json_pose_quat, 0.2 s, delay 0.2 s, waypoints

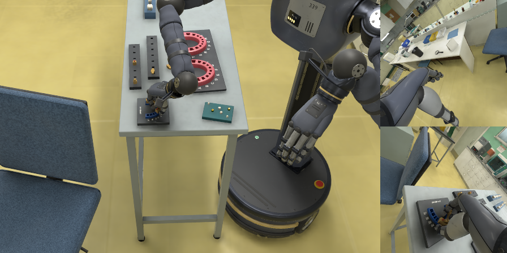R 539 -229 38, 0 -6 -100, 10 -99 6, 12, tips 15 28 125, 15 66 126, 6 44 73, -10 40 66, -22 40 59. L 534 298 334, 0 0 -100, -100 0 0, 96, tips 15 12 123, 21 -106 124, 4 -106 125, -13 -107 122, -28 -104 102. Base. Camera 1223 611 1178, -47 -46 -75, -73 69 3
{"right": {"position": [0.539, -0.229, 0.038], "rotation": [0.032, 0.998, 0.050, -0.003], "gripper": 0.012, "thumb": [0.015, 0.028, 0.125], "index": [0.015, 0.066, 0.126], "middle": [0.006, 0.044, 0.073], "ring": [-0.010, 0.040, 0.066], "little": [-0.022, 0.040, 0.059]}, "left": {"position": [0.534, 0.298, 0.334], "rotation": [0.001, 0.707, -0.707, 0.000], "gripper": 0.096, "thumb": [0.015, 0.012, 0.123], "index": [0.021, -0.106, 0.124], "middle": [0.004, -0.106, 0.125], "ring": [-0.013, -0.107, 0.122], "little": [-0.028, -0.104, 0.102]}, "base": [0.000, 0.000, 0.000]}

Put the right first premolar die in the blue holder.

{"right": {"position": [0.539, -0.229, 0.040], "thumb": [0.016, 0.029, 0.125], "middle": [0.006, 0.044, 0.074], "ring": [-0.010, 0.040, 0.065], "little": [-0.021, 0.039, 0.060]}, "left": {"position": [0.534, 0.297, 0.334]}}
